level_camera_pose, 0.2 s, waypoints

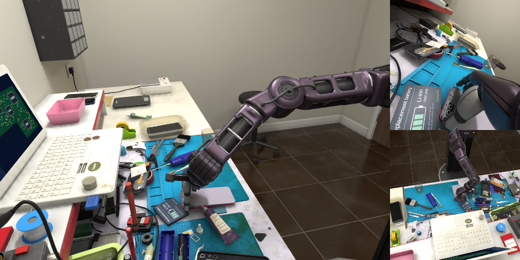R -43 497 574, -20 98 -1, -11 -1 99, 59, tips 12 -10 103, 12 87 105, 6 37 60, -9 33 53, -18 33 48. Camera 1281, -1 44 90, 100 3 0
R489624394480598499489499599059t500500500i500500500m500500500r500500500l500500500

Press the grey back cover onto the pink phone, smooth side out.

R489623394480598499488499599059m500500501r500501502l501499501
